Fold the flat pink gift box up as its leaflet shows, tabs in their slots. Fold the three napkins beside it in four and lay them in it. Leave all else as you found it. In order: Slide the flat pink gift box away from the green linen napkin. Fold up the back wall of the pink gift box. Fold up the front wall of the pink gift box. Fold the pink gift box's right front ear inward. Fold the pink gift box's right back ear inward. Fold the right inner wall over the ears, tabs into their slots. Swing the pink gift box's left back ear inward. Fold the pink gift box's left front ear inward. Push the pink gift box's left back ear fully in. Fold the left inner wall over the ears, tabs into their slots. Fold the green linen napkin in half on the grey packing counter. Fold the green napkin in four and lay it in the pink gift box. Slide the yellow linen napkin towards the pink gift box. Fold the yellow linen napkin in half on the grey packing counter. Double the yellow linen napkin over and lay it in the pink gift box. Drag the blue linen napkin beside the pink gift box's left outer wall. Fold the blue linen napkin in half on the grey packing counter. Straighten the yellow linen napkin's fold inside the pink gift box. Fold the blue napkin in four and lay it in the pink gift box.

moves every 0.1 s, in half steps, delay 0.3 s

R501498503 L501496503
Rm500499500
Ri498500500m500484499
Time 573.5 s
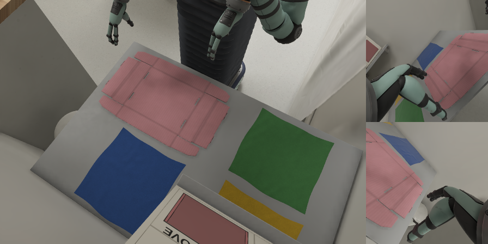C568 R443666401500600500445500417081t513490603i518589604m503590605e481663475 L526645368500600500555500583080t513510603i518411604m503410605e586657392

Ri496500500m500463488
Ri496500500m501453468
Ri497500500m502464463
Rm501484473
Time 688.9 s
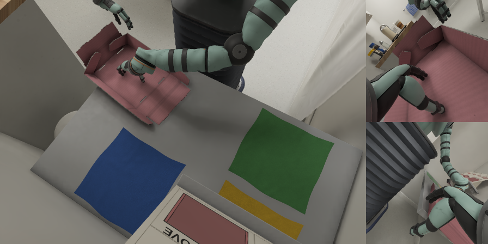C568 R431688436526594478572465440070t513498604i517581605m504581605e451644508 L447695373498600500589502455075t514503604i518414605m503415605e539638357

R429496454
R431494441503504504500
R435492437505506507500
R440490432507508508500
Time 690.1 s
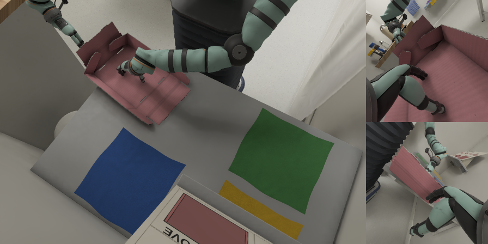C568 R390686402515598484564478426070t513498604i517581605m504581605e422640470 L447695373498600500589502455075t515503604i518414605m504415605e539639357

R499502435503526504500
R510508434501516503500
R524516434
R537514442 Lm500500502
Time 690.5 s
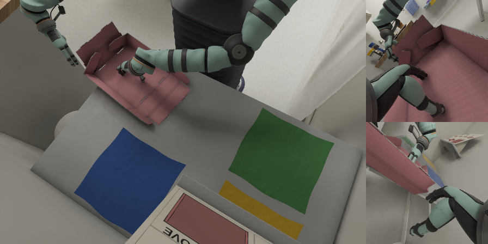C568 R387686387510598485549482414070t513498604i517581605m504581605e422641461 L448696373499600500589501455076t514503603i518414605m504414604e539638357

R550508458
R549500491
R540496522 Lm499500502
R534496535500500500500
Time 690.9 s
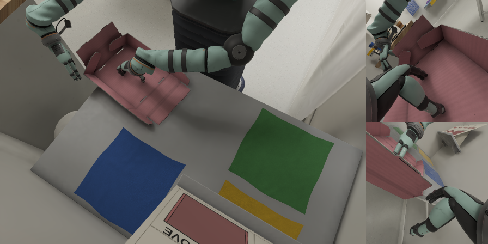C568 R395689375509598485547482413070t513498604i517581605m504581605e426644454 L447696373498600500589502455076t515503603i518414605m504414605e539638357

R530496535
R518496522i501500500
Lm497502501
Lm497503501
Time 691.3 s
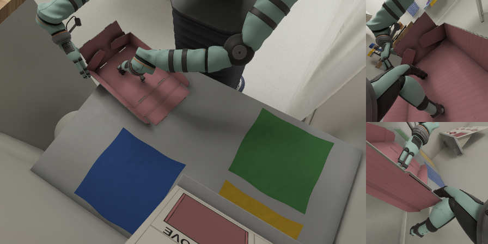C568 R402688381509599485546483413070t513498604i517581605m504581605e429647463 L447696373498600501589502454077t514504603i518414605m505413605e539639357

Lm496503501
R504498502 Lm496504501
hold
Lm495505501
Rt500499501
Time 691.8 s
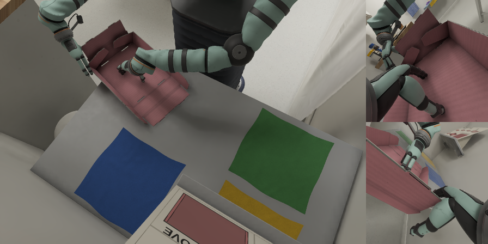C568 R403688381509598485547483413070t513498604i518580605m504581605e429647464 L448696374498600501589502454078t514504603i518414605m505412605e539639357

Lm495505501
hold
Rt501499500 Lm498505502
Rt501505501i500496501m500498501
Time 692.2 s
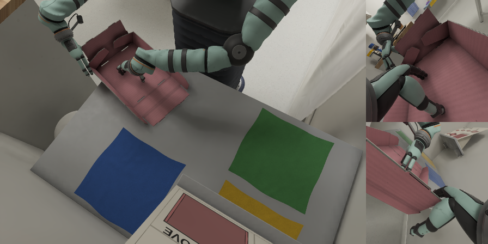C568 R403688381509598485547483413071t512497605i518580605m504581605e429648464 L447696373498600500589502454077t514504603i518414605m503413605e539638358

Rt501512501i500492501m500495501
Rt501519501i500488501m500493500 Lt499499501
Lm500505502
Rt500506499i500496500m500499500
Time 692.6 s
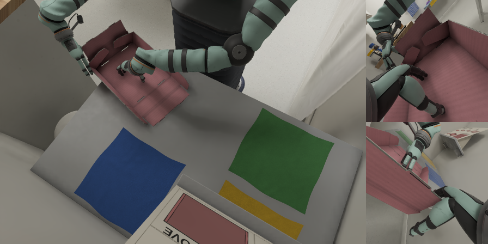C568 R403688381509598485547483413064t513501606i518578606m504579605e429648464 L447696373498600500589502454077t514504603i518414605m502414605e539639357

Rt500499499i500501500m500502500
R502500501499498502500t500492499i500505499m500504500 Lm500505501
R499498502501486503500t500491500i500506500 Lm501505501
R496496503503472504500t500491500i500506500m500503500
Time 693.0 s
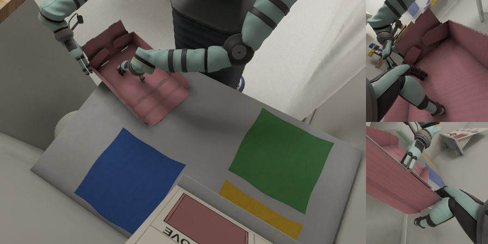C568 R403688381509598485547483413046t513514606i517570606m504575605e429648464 L447695373498600500589502455077t514504604i518414605m502415605e539638357

R495494502503466504500t500493500
R496494503503468504500t500492499i501504499m500503500
R500496504501478503500i501504499 Lm501505501
R503496504502490501500 Lt498499499
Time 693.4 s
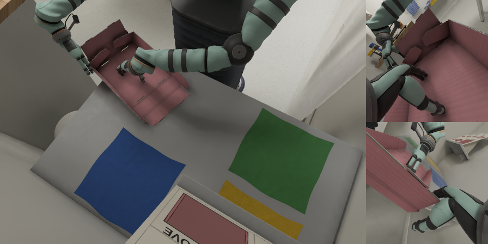C568 R402688382510599488562485423061t513504605i517577606m504578605e425644460 L447695373498600500589502455077t514504604i518414605m502415605e539638358

R492486494504498502500i501502499
R478478482505502504500 Lm501505502
R481482484505502504500 Lt498498500
Ri500499500
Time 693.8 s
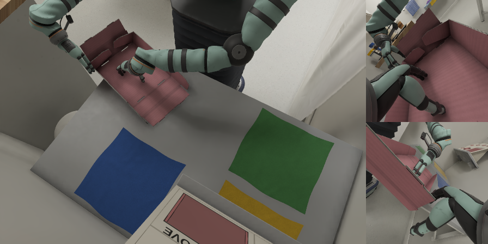C568 R401687382509599491569487429070t513499605i518581605m504581605e423642457 L447696373498600500589501455077t514504603i518414605m503414605e539638357

Ri500499501 Lm502506502
hold
Lt497499500
hold
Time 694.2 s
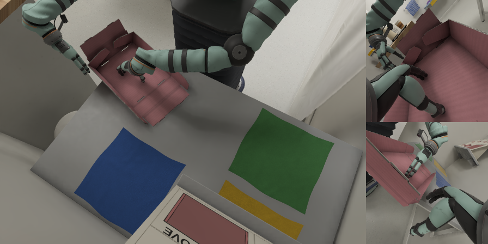C568 R398685380507599493569490428070t513498605i518581605m504581605e422640454 L447696373498600500589502455077t514504603i518414605m503414605e539639357

hold
R501496498m500499500
R498484499505502504500t500502500
R495472502509504509500t500509501i500495501m500497500
R491466505511506510500t500503500i500496500m500497500 Lm501507501
R488462507513506511500t500509500i500495500m500496500
